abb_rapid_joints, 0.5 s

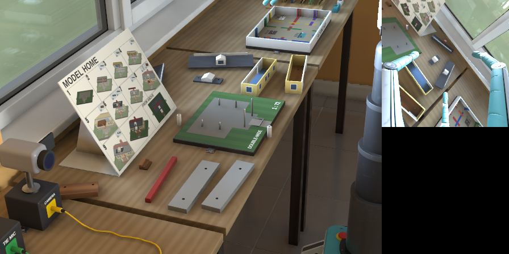R joints -29 40 47 127 -109 71 -114, 432 -398 1105, 72 20 -66, 34 -94 8, 157, tips 0 -85 200, 74 42 200, -74 42 200. Torso joints 499. Base. Camera 70 1658 1750, 26 -84 -48, -96 -27 -4
MoveAbsJ [-28.6,40.1,46.6,127.0,-108.6,71.5,-114.2], vmax, fine, tool0;
g_MoveTo 157.1;
Set_thumb [0.0,-84.8,199.7];
Set_index [73.7,42.4,199.9];
Set_middle [-73.7,42.4,199.9];
Set_torso [499.5];
Set_base [0.0,0.0,0.0];

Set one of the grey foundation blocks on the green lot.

MoveAbsJ [-20.4,44.3,24.9,138.2,-126.2,76.0,-101.0], vmax, fine, tool0;
g_MoveTo 119.0;
Set_thumb [0.0,-63.3,199.8];
Set_index [55.6,31.7,199.8];
Set_middle [-55.7,31.7,199.8];
